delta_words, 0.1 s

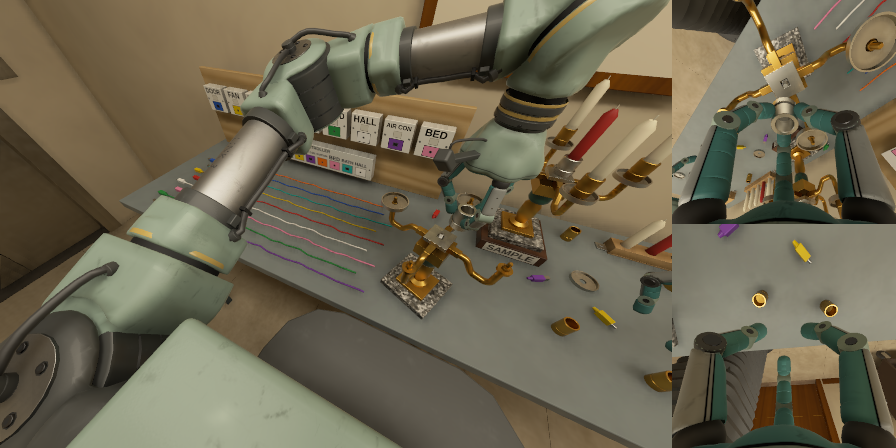R 496 345 115, 0 100 1, 47 1 -88, 45, tips 0 -31 146, 26 15 147, -27 15 147. L 216 261 268, 0 100 0, -73 0 68, 26, tips 0 21 147, 18 -10 147, -18 -11 146. Base. Camera 499, 0 73 68, 100 0 0

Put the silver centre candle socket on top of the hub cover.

R right 55 down 40 near 33 tipaway 0t500500500i500500500m500500500 L right 0 close 15t500491496i489507495m510506495 B500500500
